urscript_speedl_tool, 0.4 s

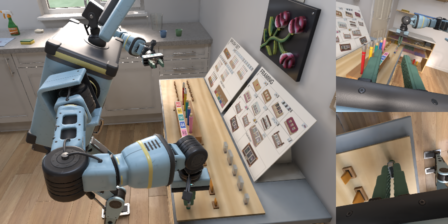R 49 664 492, -1 100 1, -100 -1 -7, 8. L -63 493 1183, 33 -4 -94, -94 -1 -33, 36. Base. Camera 1559, -1 55 83, 100 2 0

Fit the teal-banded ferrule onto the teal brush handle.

speedl(in_tool([-0.009, 0.001, -0.088, 0.00, 0.00, 0.00]), a=5) # right
rq_move(255) # right
speedl(in_tool([0.000, 0.000, 0.000, 0.00, 0.00, 0.00]), a=5) # left
rq_move(172) # left
set_base([0.000, 0.000, 0.000])
